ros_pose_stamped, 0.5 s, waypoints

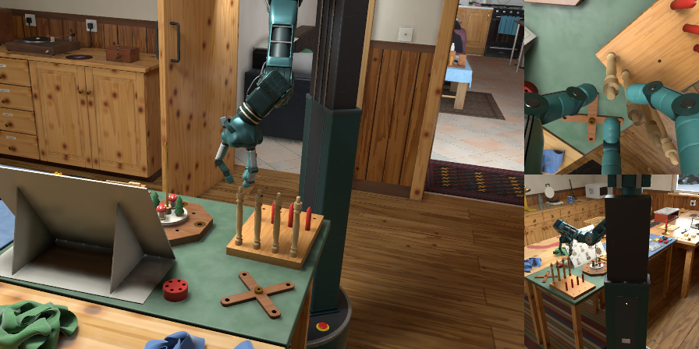R 330 458 992, 0 0 -100, -97 25 0, 34, tips 0 -25 152, 22 13 152, -22 13 153. Base. Camera 657 1611 1502, -29 -88 -38, -95 29 5
pose: {position: {x: 0.3300, y: 0.4580, z: 0.9920}, orientation: {x: 0.610, y: -0.792, z: 0.001, w: 0.000}}
gripper: {position: 0.0341}
thumb: {thumb_x: 0.0000, thumb_y: -0.0252, thumb_z: 0.1524}
index: {index_x: 0.0218, index_y: 0.0126, index_z: 0.1523}
middle: {middle_x: -0.0222, middle_y: 0.0128, middle_z: 0.1526}
base: {forward: 0.0000, left: 0.0000, turn_left: 0.000}

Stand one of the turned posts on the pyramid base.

pose: {position: {x: 0.3302, y: 0.4584, z: 0.9542}, orientation: {x: 0.611, y: -0.792, z: -0.001, w: 0.000}}
gripper: {position: 0.0338}
index: {index_x: 0.0218, index_y: 0.0128, index_z: 0.1523}
middle: {middle_x: -0.0222, middle_y: 0.0131, middle_z: 0.1525}
